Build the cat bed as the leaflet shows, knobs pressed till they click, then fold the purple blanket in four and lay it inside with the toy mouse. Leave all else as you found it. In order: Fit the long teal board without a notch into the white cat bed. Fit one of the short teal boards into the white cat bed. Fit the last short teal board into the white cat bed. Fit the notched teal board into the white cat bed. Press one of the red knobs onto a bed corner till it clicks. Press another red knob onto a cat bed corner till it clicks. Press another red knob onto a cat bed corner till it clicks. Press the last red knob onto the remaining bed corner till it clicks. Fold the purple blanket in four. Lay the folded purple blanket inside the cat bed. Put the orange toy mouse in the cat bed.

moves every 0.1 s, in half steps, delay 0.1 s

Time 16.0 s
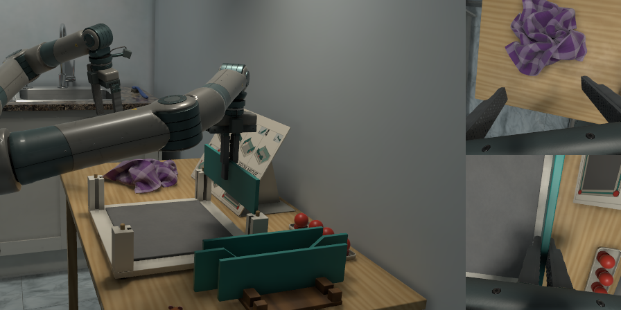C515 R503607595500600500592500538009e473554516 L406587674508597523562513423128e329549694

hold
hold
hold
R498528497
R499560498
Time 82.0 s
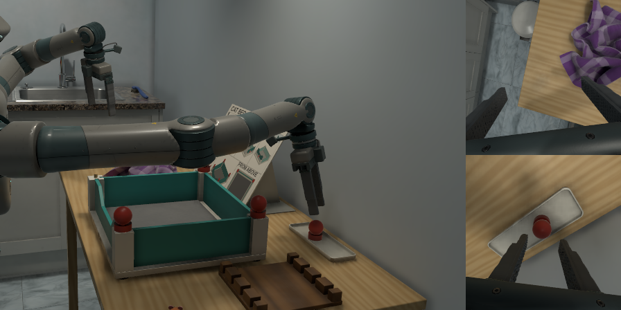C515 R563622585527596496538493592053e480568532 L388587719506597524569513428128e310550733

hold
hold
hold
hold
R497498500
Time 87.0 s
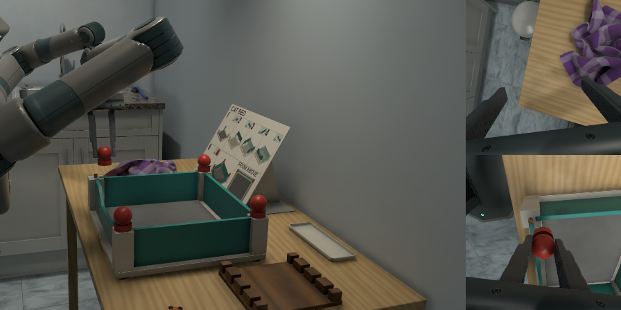C515 R415601609513596474598492517037e457518558 L388587720506597524569513428128e310549733

hold
hold
R494502499501502502500
hold
R499500498
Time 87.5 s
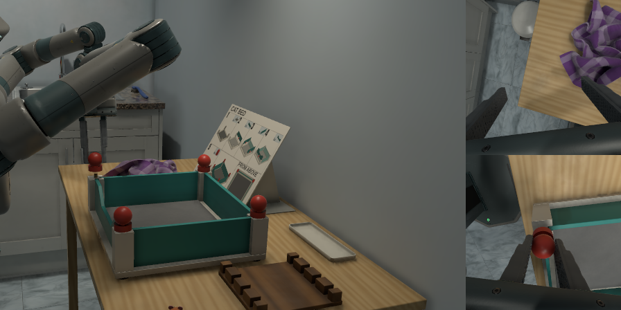C515 R410605610511596474599493514037e455519564 L388587719506597524569513428128e310549733

hold
hold
hold
R500500497
hold
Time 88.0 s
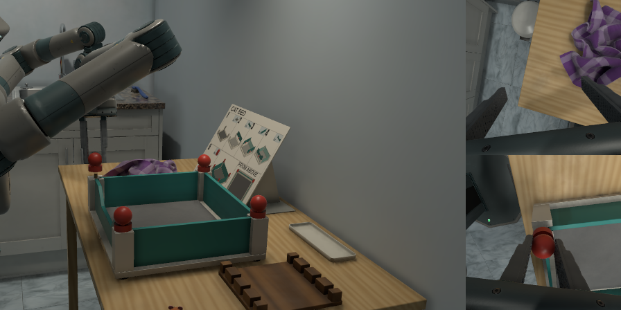C515 R410605610510596474599493513037e456520564 L388587719506597524569513428128e310549733

hold
R500502497
R500508497
R500514497
R500520497
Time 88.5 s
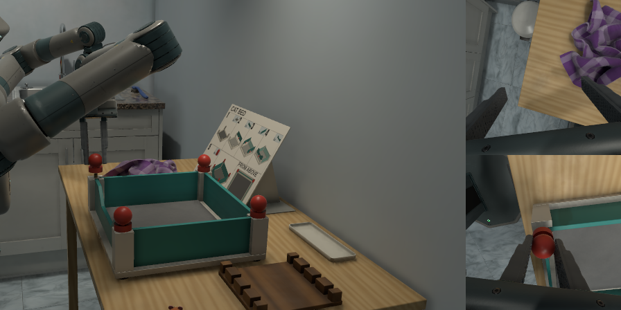C515 R410606610510596474599493513037e456520564 L388587719506597524569513428128e310549733

R500526497
R502530496
R501534494
R501534494
R501532494
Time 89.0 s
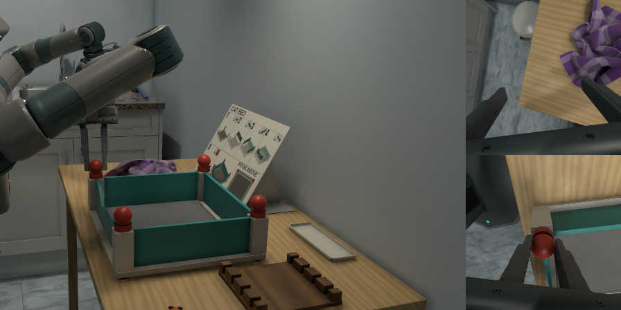C515 R410610610511596474599493513037e457523565 L388586719506597524569513428128e310549733

R501528494
R500510497
R500494497
R499492498
hold
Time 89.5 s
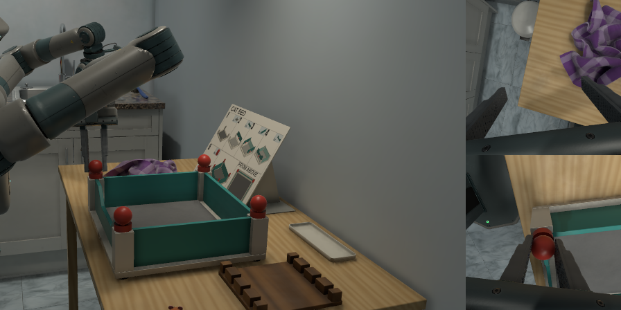C515 R410611610510596474599493513036e457523565 L388587720506597524569513428128e310550733

hold
hold
hold
R500496497 L503498490499494498500
R500498497500500500517e497496502 L506500485499490498496
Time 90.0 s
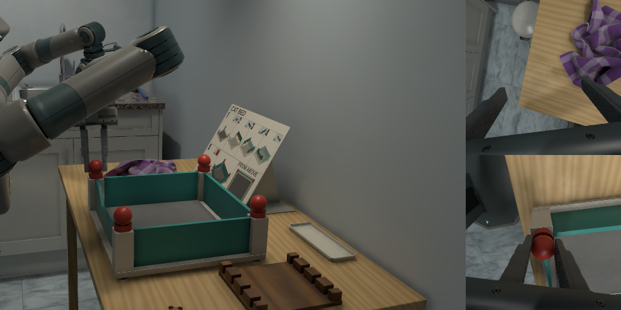C515 R410611610510596474599493513036e457523565 L388587719506597524569513428128e310549733

R500500497 L511500479496484498500
R500492497 L512500476496482498495
R499456498 L513502475496482498500
R502414499500498500500 L513502475496482498500
R510402507500488500500 L515500473496480498500
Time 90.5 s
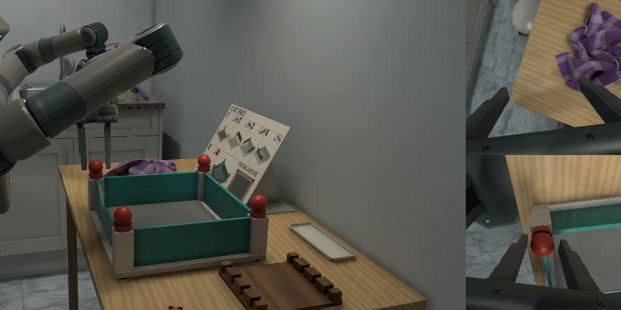C515 R411608610510596474599493513053e457522565 L391587716505597522576510436121e313548733

R521416514500478503500 L514500472495478496495
R534448524499466506500 L517500472493478498500
R543474533499458506500 L518502471493478498500
R548490536499454506500 L520502470493476498500
R546496538499452506500e516532511 L518502468495476496495
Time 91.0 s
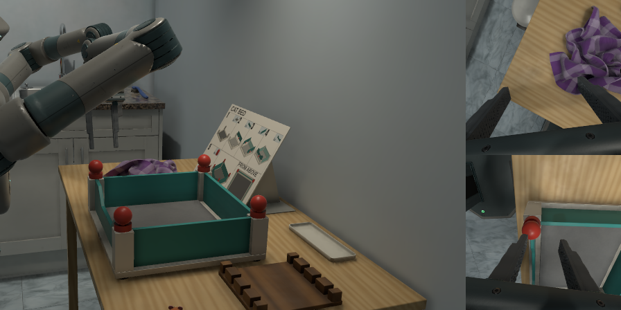C515 R416595614512596476595496532053e456519561 L394588711503598519585507448116e318546732

R546496538500450507500e514532509 L518500468495476496500
R546498538500450507500 L517500467495474496496
R549498538500450507500 L519500465493474498500
R550500539500450507500 L520502464492472496497e525484493
R549500541500450507500e508518507 L523502465492472496500
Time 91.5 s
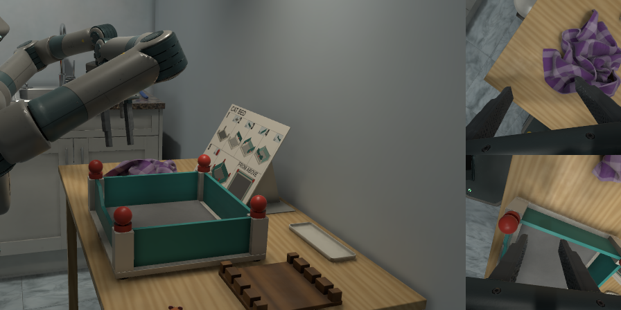C515 R426594623514597481579501562053e460525563 L398588705502599515593503463104e323544732

R548498539500452507500e501504504 L520502464494472495496
R546498538501452504500e500502503 L521502461494472495500
R548496539502450506500e506514505 L522500460492470496497
R548498539502450506500 L525502461492468496500
R548500539500450507500 L527502459492468496496
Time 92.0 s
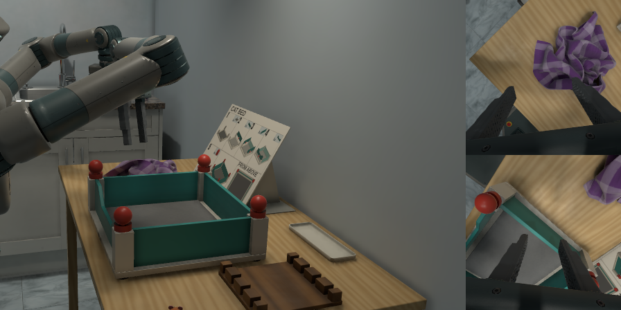C515 R435594631515598485553504585053e461528564 L403589698503599511599499483097e328541730

R548500539500450507500 L524504459492468496500
R548498539500450507500 L524502459492468496496
R548496539502450506500 L526502458492466496500
R548498539502452506500 L527502457492464496495
R546498538501452504500 L529502455492464496500
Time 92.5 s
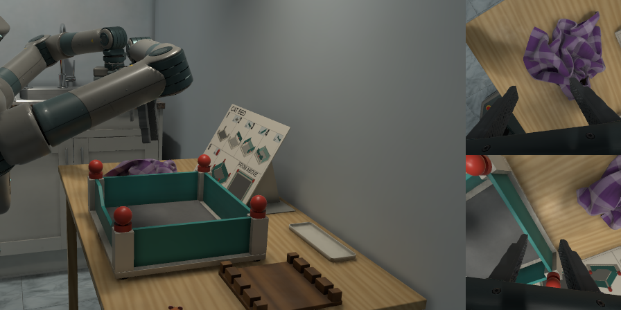C515 R445594640514599491521506598053e463534566 L408590690503600506600496506084e334539729

R546498538499450506500 L529502453491464494496
R545498539500450507500e499522518 L529502453491464494500
R545498539500450507500e498518517 L531504451491462494495
R546498538502450506500 L531504451489462496500
R546498538502450506500 L532502450489460496496e530486487
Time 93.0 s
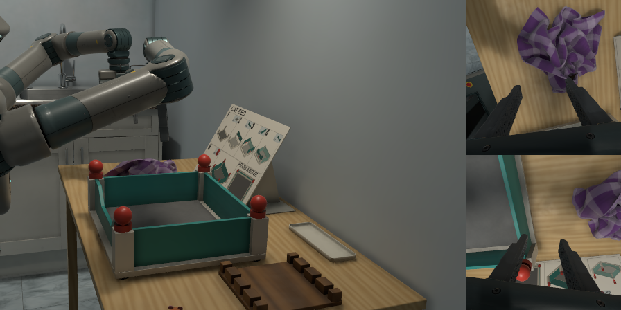C515 R454594648511599494486507599053e463538569 L415591682506600501595494532075e340537727

R548498539502450506500 L532502450489460496500e532486486
R545498539500452507500 L534502452491458494495e529484485
R545498539500452507500 L534502449490458493500
R546498538500450507500 L535504448490458493495
R546498538502450506500 L537504446488458494500
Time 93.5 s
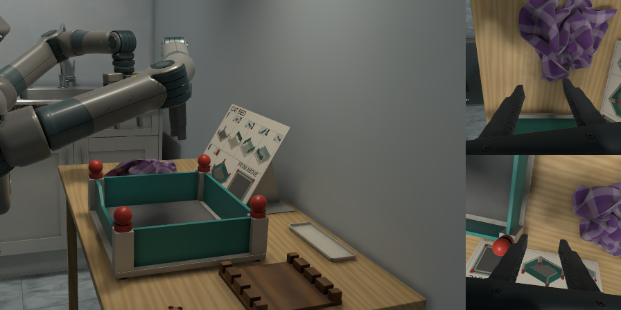C515 R464594657507600498454505589053e462542574 L422592672509599496581495558061e346534724

R546498538502450506503 L537504446489456496494
R544498537501450504500 L537504446488454494500
R545498536501450504500 L537502444490454493495
R544498537499450506500 L537502444490454493500e534482479
R542498536500454507500 L536502445488456494500e535482476
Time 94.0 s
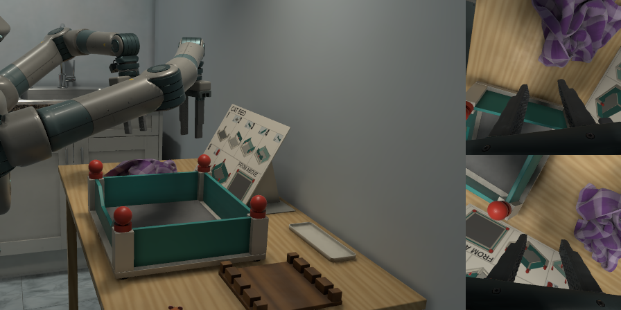C515 R473594665502600499426502567056e458546582 L429593662515599492559497580050e353531721

R531498524501466504500 L527502459492468496500
hold
hold
L501496494499498498500
hold
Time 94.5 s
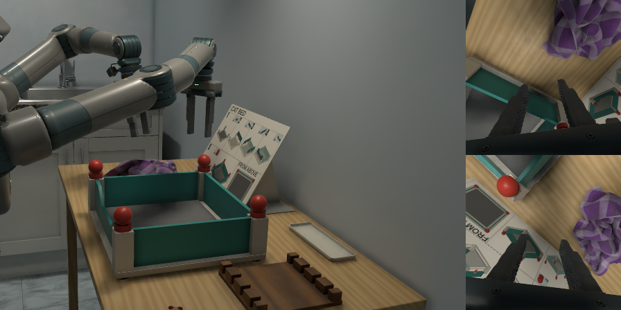C515 R478594669499600499415500553056e452547591 L434594656518598491545500589050e357528718

hold
hold
hold
hold
R496498495
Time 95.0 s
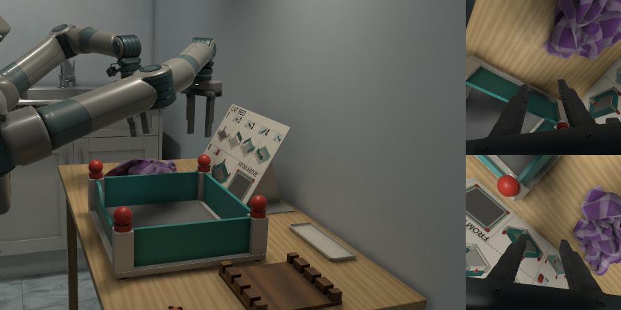C515 R478594669500600500415500553056e452547591 L434594656519598491545500589050e357528718

hold
hold
hold
R498496497
R498490497e496494505 L499492496e504496499
